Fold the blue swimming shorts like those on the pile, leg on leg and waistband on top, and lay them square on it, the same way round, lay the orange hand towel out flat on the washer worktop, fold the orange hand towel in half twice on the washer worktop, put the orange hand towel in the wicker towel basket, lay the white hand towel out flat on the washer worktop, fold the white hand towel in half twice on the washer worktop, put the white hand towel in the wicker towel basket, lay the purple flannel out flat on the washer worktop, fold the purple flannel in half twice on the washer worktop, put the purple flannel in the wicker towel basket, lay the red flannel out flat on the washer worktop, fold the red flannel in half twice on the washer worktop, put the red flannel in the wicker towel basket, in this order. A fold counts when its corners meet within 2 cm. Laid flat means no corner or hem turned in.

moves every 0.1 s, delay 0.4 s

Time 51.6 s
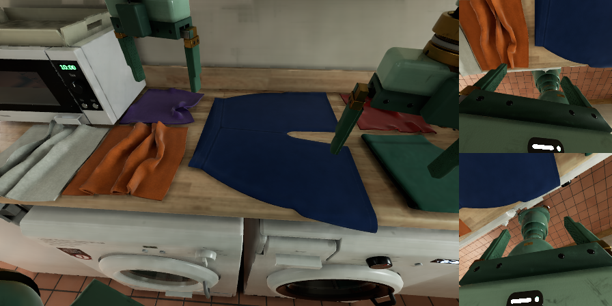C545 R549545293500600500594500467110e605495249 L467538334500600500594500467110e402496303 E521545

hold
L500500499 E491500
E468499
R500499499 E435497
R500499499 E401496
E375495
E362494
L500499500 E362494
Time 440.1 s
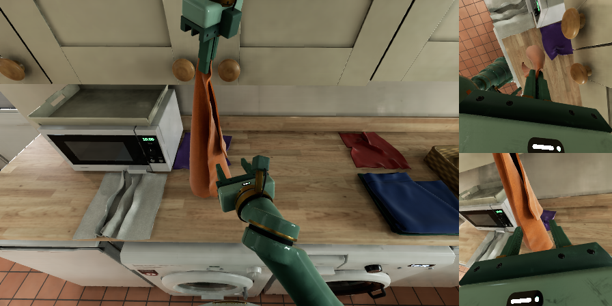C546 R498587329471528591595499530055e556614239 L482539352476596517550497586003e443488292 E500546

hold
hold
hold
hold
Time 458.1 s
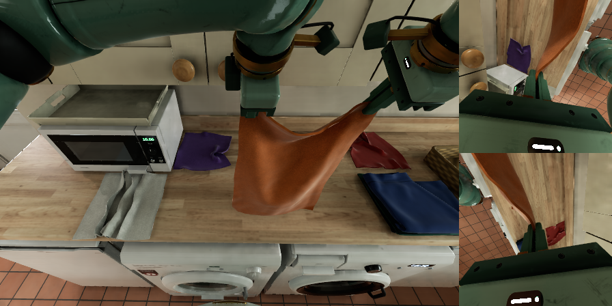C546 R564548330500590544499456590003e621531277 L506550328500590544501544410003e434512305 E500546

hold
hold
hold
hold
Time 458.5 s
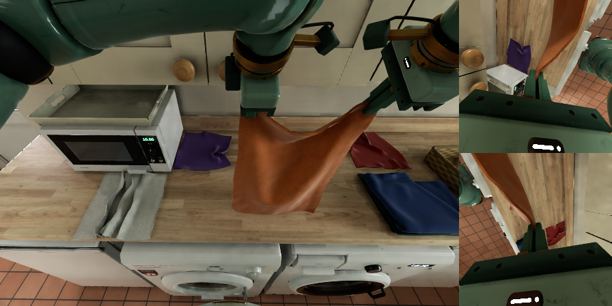C546 R564548330500590544499456590003e621531277 L506550328500590544501544410003e434512305 E500546

hold
hold
hold
hold
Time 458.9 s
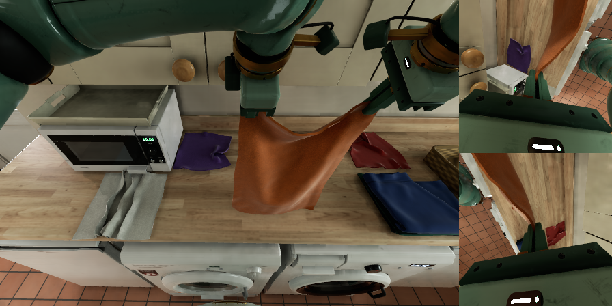C546 R564548330500590544499456590003e621531277 L506550328500590544501544410003e434512305 E500546

hold
hold
hold
hold
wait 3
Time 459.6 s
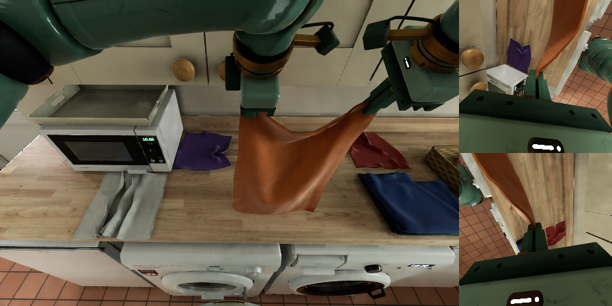C546 R564548330500590544499456590003e621531277 L506550328500590544501544410003e434512305 E500546

R503502489499500500500 L500503489499501501500
R505504479497500500500 L500506479498501501500
R508507474496500500500 L501508474497500500500
R509510474495499500500 L501510474495500500500
R508512480495499500500 L501513480494500500500e502506502
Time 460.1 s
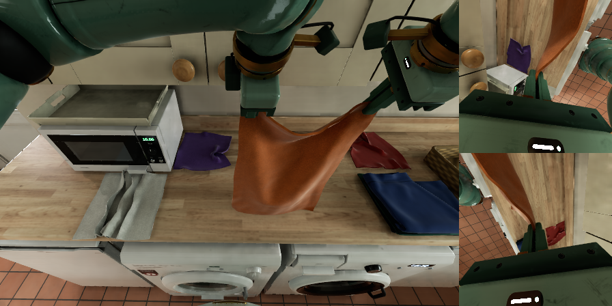C546 R564549328500590543499457590003e622530276 L506550326500590543501543410003e435511304 E500546

R506513488495500500500 L501514488495500500500
R504515497 L501515497
R503516504 L501516504
R504515512502500499500 L501516512501500500500
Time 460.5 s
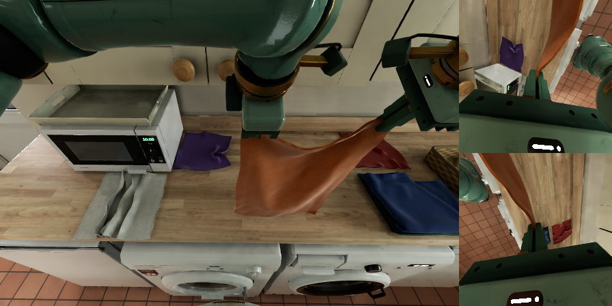C546 R568553319500592538499462592003e627531269 L506555317500592538501538408003e435511305 E500546

R506514518503500499500 L501514518503500500500
R504512521503500500500 L501511521503500500500
R502510523504500500500 L500509523503500500500
R501508524504500500500 L500508524504500500500
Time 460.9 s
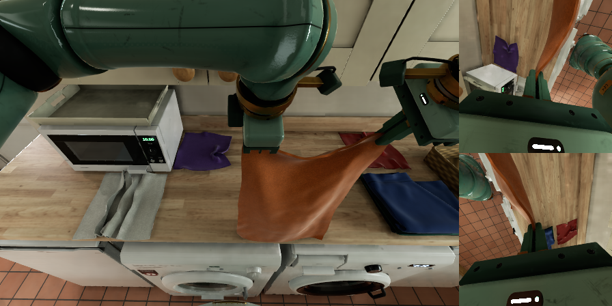C546 R570559320500593536499464593003e628534267 L507561318499593536501537407003e436516306 E500546

R500507523504500500500 L499507523504500500500e499518503
R499507523504500500500 L499507523504501500500
R500508523505500500500 L500509523505501500500
R500510522505500500500 L500510522505500500500
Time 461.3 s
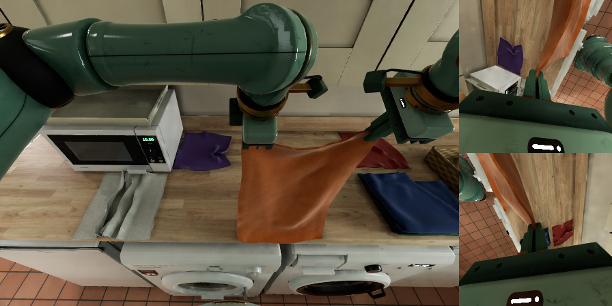C546 R571564330500591540499460591003e626538269 L507566328499591541501541409003e435522307 E500546

R500511521505500500500 L500510521505500500500
R500511521505500500500 L500510521505500500500
R500511521505500500500 L500512521505500500500
R500512521505500500500 L500512521505500499500
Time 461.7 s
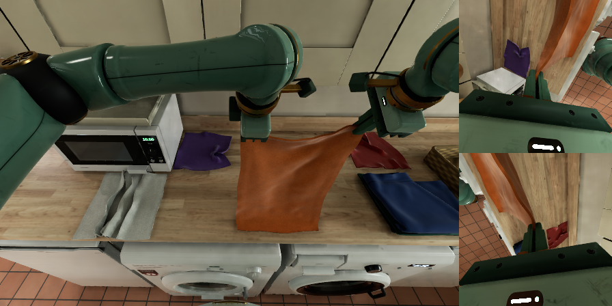C546 R571568340500589546499454589003e624543273 L507570338499589546501546411003e436530308 E500546

R500512520505500500500 L500512520505500499500
R500511518505500500500 L499511517504500500500
R499509515504499500500 L499510514504501500500
R499507511504500500500 L500507511
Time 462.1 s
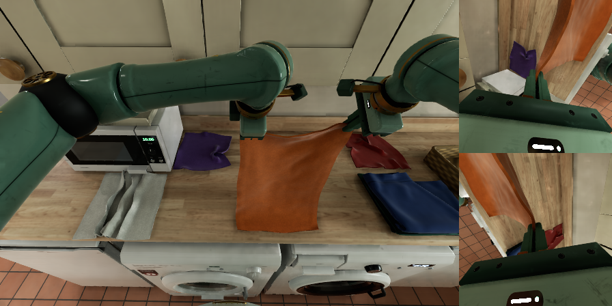C546 R571573349500586551499449586003e622547275 L507575347499586551501551414003e436536308 E500546

R500505507 L500505508502500500500
R500502503 L500502503
L500500500501500500500
L499499499501500500500
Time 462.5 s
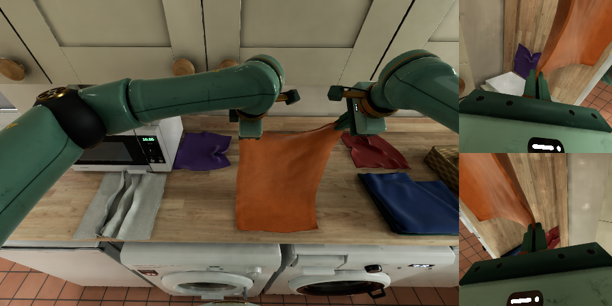C546 R571578356500583555499445583003e620551277 L506580354500583555500555417003e436541308 E500546

hold
hold
hold
hold
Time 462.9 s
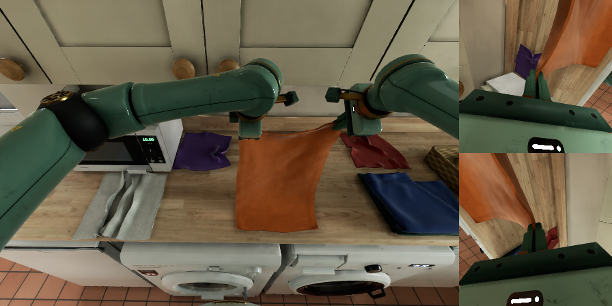C546 R571578357500583556500444583003e620552277 L506580355499583556500556417003e436542308 E500546

hold
hold
hold
hold
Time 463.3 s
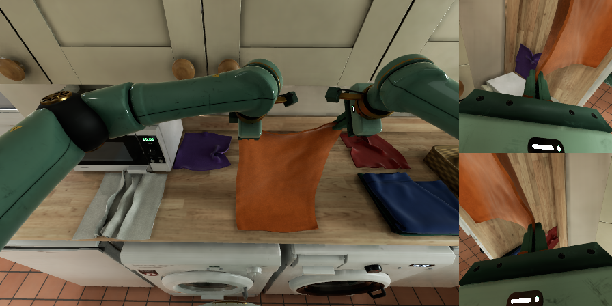C546 R571578357500583556500444583003e620552277 L506580355499582557501557418003e436542308 E500546

hold
hold
hold
hold
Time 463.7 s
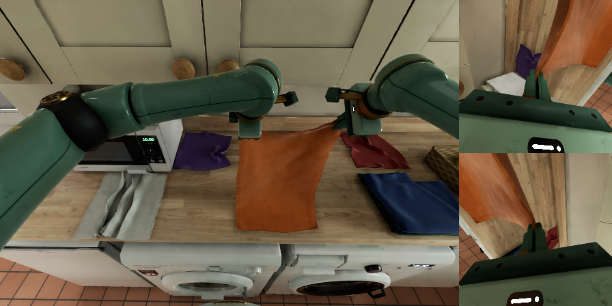C546 R571578357500583556500444583003e620552277 L506580355499582557501557418003e436542308 E500546

hold
R500505506502500500500 L500505506502500500500
R500511512504500499500 L500511513504500500500
R499517518505500499500 L500516518505500500500
R500521521506500500500 L500519521506500500500
R500523521507500500500 L500522522506500499500
R500523520507500500500 L500523521506500499500
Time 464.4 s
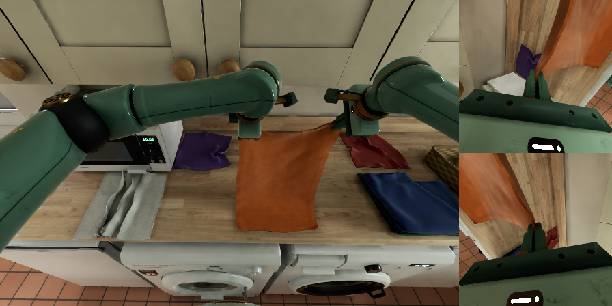C546 R571581359500581558499442581003e619553278 L506583358499581559500559419003e437544308 E500546

R500523519507500500500 L500523519507500500500
R500524519507500500500 L500523519507500500500
R500525519507500500500 L500525520507501500500
R500526520506500500500 L500525520506501500500
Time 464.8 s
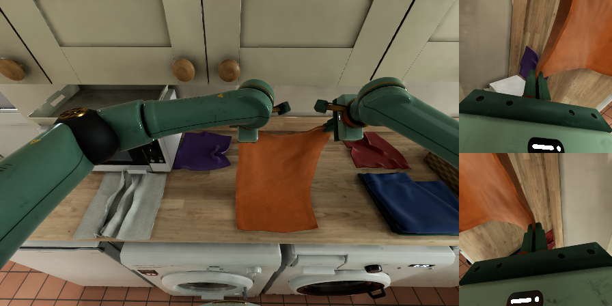C546 R570590369500576565499435576003e616560279 L506592367499576564501564424003e439550307 E500546

R500527519506500500500 L500526519506500499500
R501527517507500500500 L500527517507500499500
R500526512507500500500 L501527513507500500500
R500526505506500500500 L500526507506500500500
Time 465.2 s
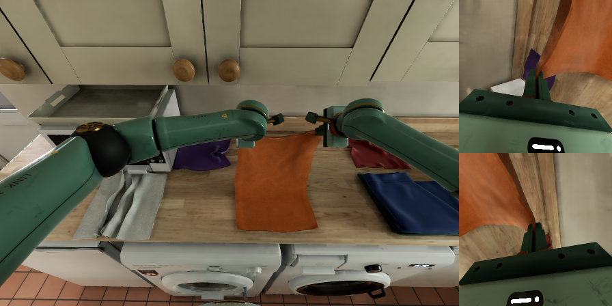C546 R570601377500571571499429571003e612566280 L506602376499570571500571430003e442556306 E500546

R500525495504500499500 L500525496
R499525485503500500500 L500525485503500500500
R500522478502500500500 L499522478
R500519475 L500519475
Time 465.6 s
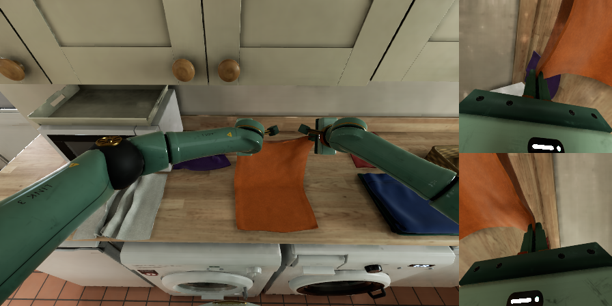C546 R570612383500564577499423564003e608572280 L506614381499564577501577436003e446562303 E500546

R500515473501500500500 L500516473e491511495
R500513471 L499514471501500500500e491510496
R501511469 L499512470
R500511469 L500511469500500500500
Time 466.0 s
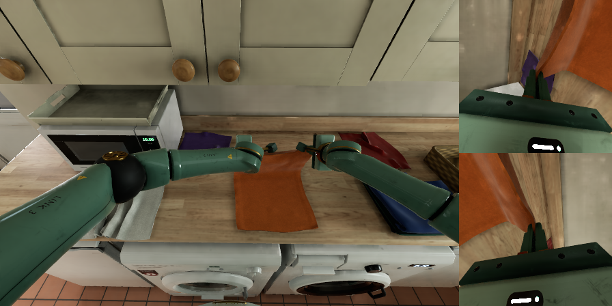C546 R570621377500562578499422562003e609576275 L506623375499562578500578438003e445567301 E500546

R500512470 L500511470
R500513471 L500513471
R500515473 L499515473
R500517475 L499517475
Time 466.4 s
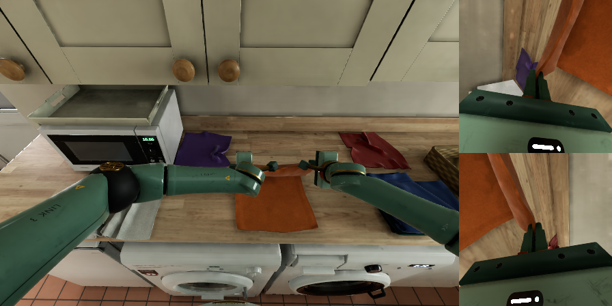C546 R571628362499562579499421562003e615579264 L506630361499562579501579438003e440574299 E500546

R499519476501500500500 L500519477501500500500
R499520477 L500521478e502513491
R500522478 L500522478501500500500e503512491
R500524479501500500500 L500523479
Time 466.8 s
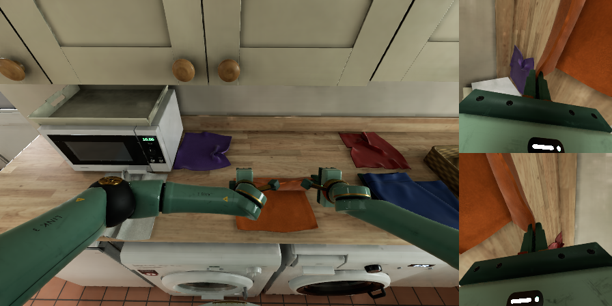C546 R571634351499562579499421562003e617580256 L506636349499562579501579438003e439580295 E500546

R500522481 L500522482501500500500
R500519484 L499520485
R500515489 L500515489
R500511492 L500510493
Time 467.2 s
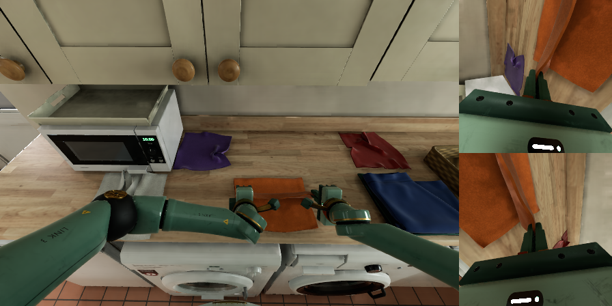C546 R571644342499561579499421561003e617584250 L507645340499561579501579439003e440586290 E500546

R500505496 L500506496
hold
hold
hold
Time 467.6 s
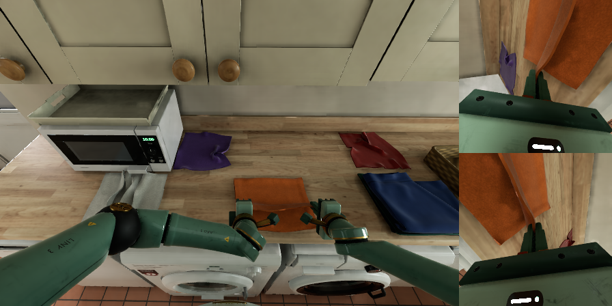C546 R571651337499561579499421561003e616586246 L507652335499560580501580440003e441590287 E500546

R500500500
R500501498 L500500498
R500501496 L500501495
R501503493 L500504491
R502505491 L501506488
R502507491 L501508487
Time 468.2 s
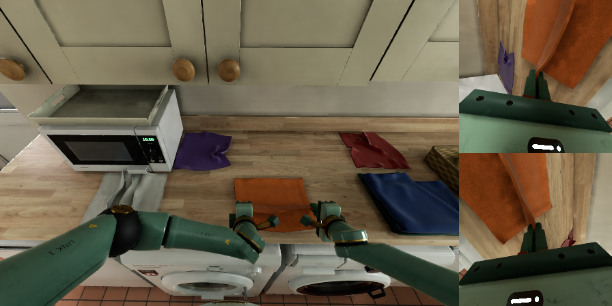C546 R571651336499561579499421561003e616586246 L507653334499561580501580439003e441590286 E500546

R501509491 L501509489e504504495
R501510492 L500511491e505503496
R501512493 L500512492
R501513493 L500513493
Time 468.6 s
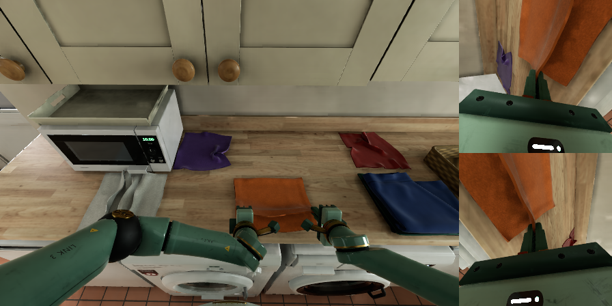C546 R572653333499561579499421561003e616587244 L507655330500561580501580439003e441593284 E500546

R500513494e496505499 L500513494
R500512495e496504500 L500513495
R500511496 L500511497
R500509497 L500509498
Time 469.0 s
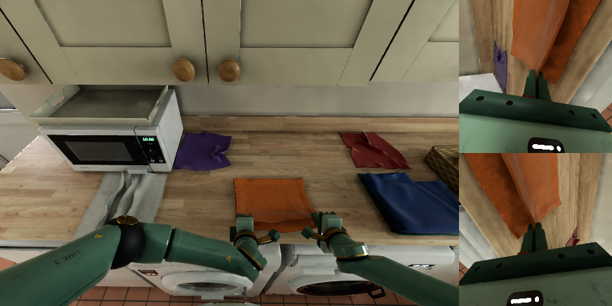C546 R572658330499561579499421561003e615588242 L507660327499560580501580440003e443594282 E500546

R500507498 L500506498
R500504499 L500504499
hold
hold
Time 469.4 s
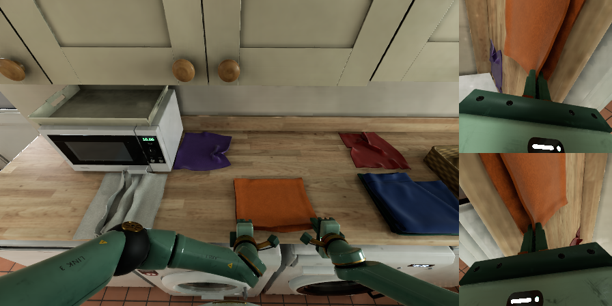C546 R572664328499561580500420561003e613590241 L507666325499561580501580439003e446596280 E500546

hold
R500499500500500500510 L499499501500500500510
R500498501500500500512 L500497502500500500512
R500497502 L500498501
R500499501500500500508 L500498502500500500508
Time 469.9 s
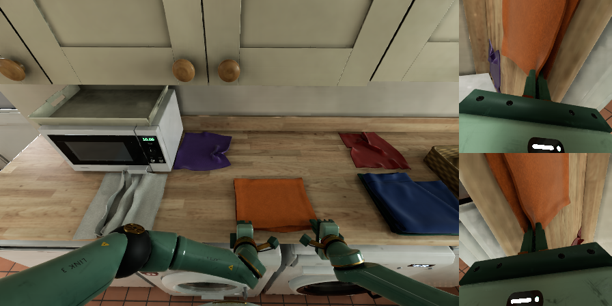C546 R572665328499561580500420561003e613591241 L508667325500561580501580439003e446596279 E500546

R500498502 L500497503
R500499500 L500499501
R500497491 L500497493
R499494482499500499503 L500495483
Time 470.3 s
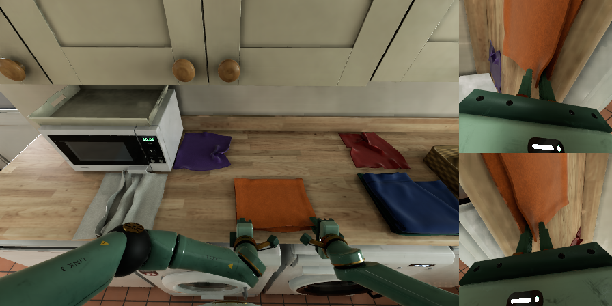C546 R572664329499560580500420560015e613591241 L508666326500561580501580439015e446596280 E500546

R500487476499499499500 L499491476499499500500
R502482475497499498507 L497485475497498498510e488505496
R504475479495497496500 L495477478495496496500e483502500
R505470485492495495507 L493470483492495495515
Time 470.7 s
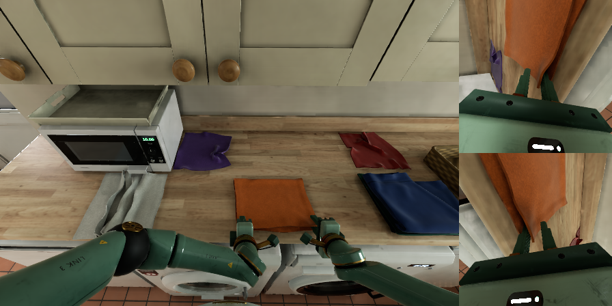C546 R572663326499561580499420561025e615589239 L508665324500561580501580439023e444597279 E500546

R503470492490494494500 L493468491490494495500
R500471498489493494507 L493470496490492494507
R496473505489491494500 L492472500489491494500
R494474510489490494506 L491472502489490494506
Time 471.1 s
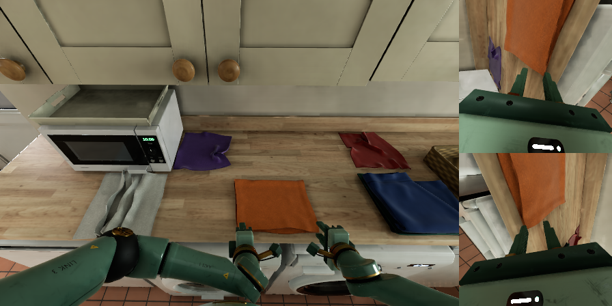C546 R573653317499565576494424565039e623579237 L506657314499565576506576435039e437598278 E500546

R491474515488489494500 L489473504489489494500e493500498
R489475517488489494507 L487473504489489494507e494500499
R487476520488490494500 L486474505488489494500
R485476521488490495507 L486475505488490494507
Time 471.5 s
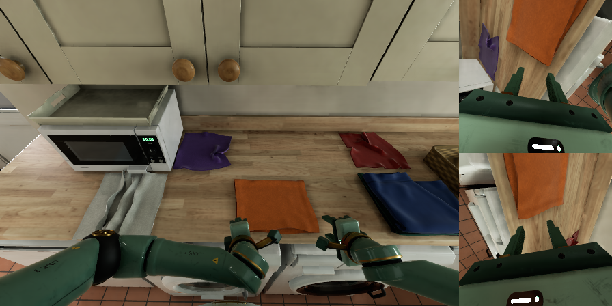C546 R573642316498576565479437574052e627570243 L503644312498577564521563425052e432599277 E500546

R484477521488490495500 L486476505488490494500
R484478520488490494506 L487477504488489494506
R483479519488490494500 L488478503489489494500
R483480518488489495500 L489479503489489494500e500493509
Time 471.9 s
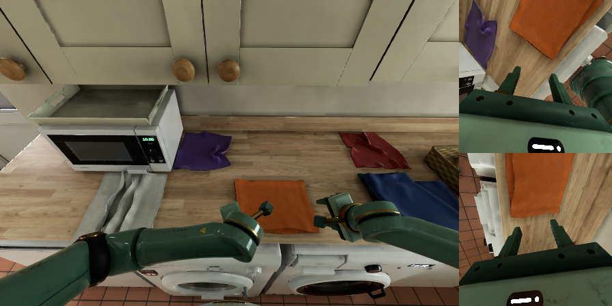C546 R568631323497587550462453580066e625569255 L498633314497587549538547420066e429599276 E500546

R481481517489488496500 L491480502490489496500e494482522
R479481517491488497500 L492481503491487498500e489473531
R477482517492488498500 L492482502491486498500e486467533
R476483516492487498500 L492482501491487498500e484465531
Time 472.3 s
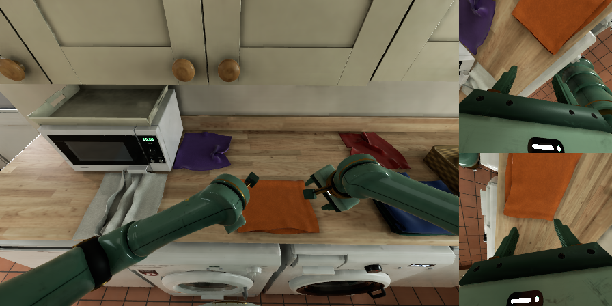C546 R562622332499594534446471579072e617570270 L492623315499594534554529421072e430599276 E500546

R474483516492487498500 L492483501492487498500e484465527
R473484516493488498500 L493485501492487498500e486467522
R475487515493489498500 L494487501492488498500e488471517
R478489512494490498500 L495490500493490498500e491479511
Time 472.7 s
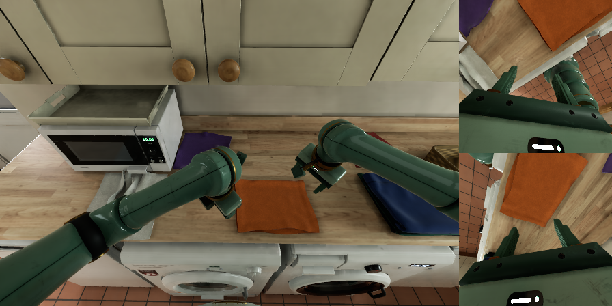C546 R554616338499598522433483572072e609569281 L489616316499597522567517428072e426590285 E500546

R483492509496493499500 L497493500495493499500
R488494506498495499500 L498494500496495499500
R494497503 L500497499498497499500
R498498500500499500500
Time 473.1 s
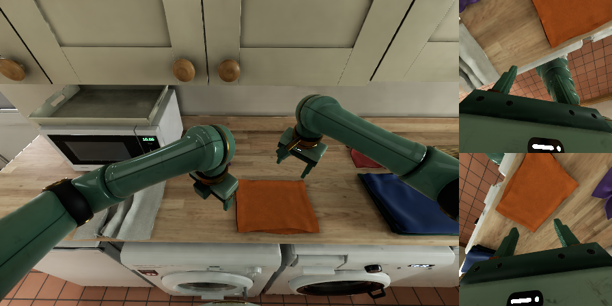C546 R542609346500600509419495558072e594564295 L486609317499599510581507442072e419575296 E500546

L500500499
L500499500
R500500500
hold
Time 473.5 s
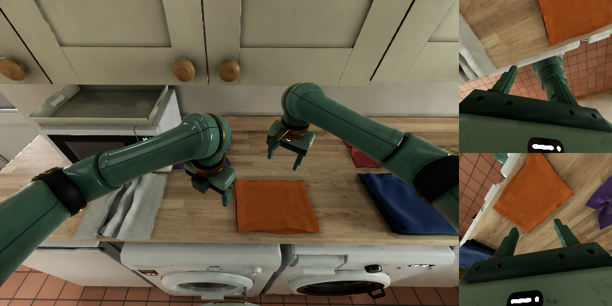C546 R537607348501600505415498553072e590563298 L485607317500600505585503447072e418573296 E500546

B500497500
B501488499
B501476499
B502465499
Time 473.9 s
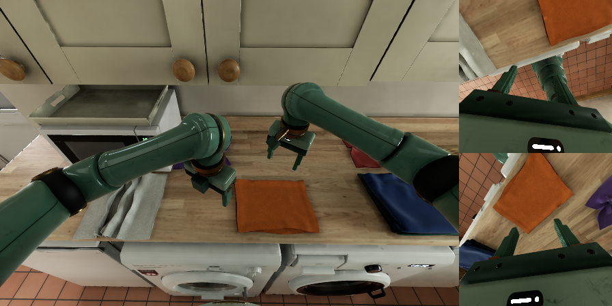C546 R537607348500600505415497553072e590563298 L485607317500600505585503447072e418573296 E500546

B502459498
B502457497
B502459498
B502465499
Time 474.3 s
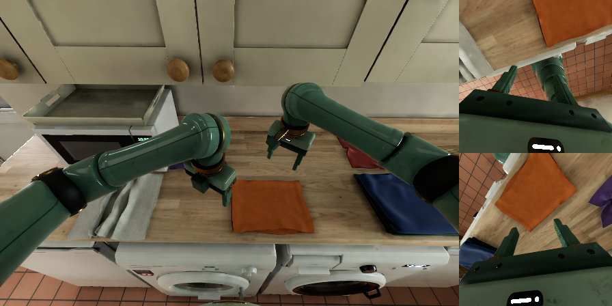C546 R538607348501600506415498553072e591563298 L485607317500600505585503447072e419573297 E500546

B502476499
B501488499
hold
hold
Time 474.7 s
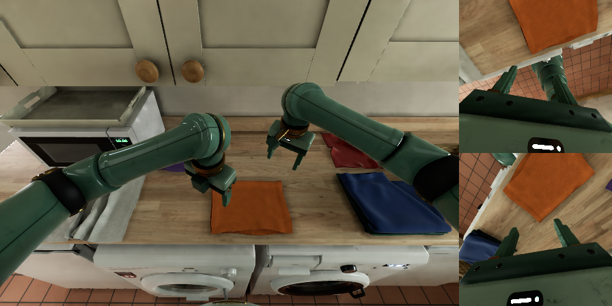C546 R537607348500600506415497553072e589563298 L485607317500600505585503447072e417573297 E500546

hold
hold
hold
hold
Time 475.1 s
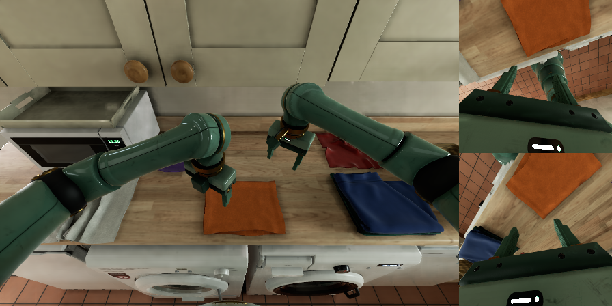C546 R537607348500600505415497553072e590563298 L485607317500600505585503447072e418573296 E500546

hold
hold
R500503500e501500501 L500503499e496492505
R501509500e502503502 L501508499e492485510
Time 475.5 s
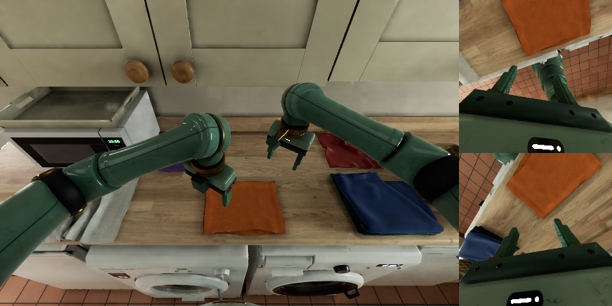C546 R537607348500600506415497553072e590563298 L485607317500600505585503447072e418573296 E500546

R501515500e503509502 L500515500e491485512
R500520500e503514502 L500520500e492491511
R499525500e503518502 L500525500e495498509
R500525499e502519502 L500525500e496504507
